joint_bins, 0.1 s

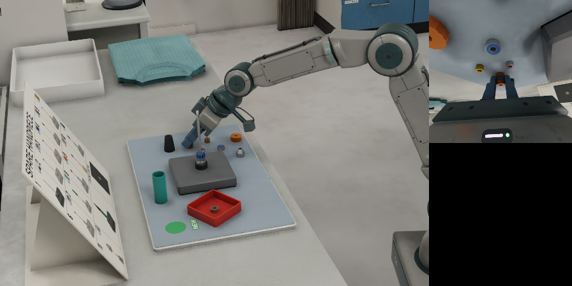R joints 28 21 8 92 4 28 -10, 671 -215 32, 62 -15 -77, 24 97 0, 19. Torso joints 232. Base. Camera 529 1363 852, 4 -88 -47, -100 -2 -5

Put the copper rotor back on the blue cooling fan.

128 126 128 125 128 133 129 0 128 128 128 128
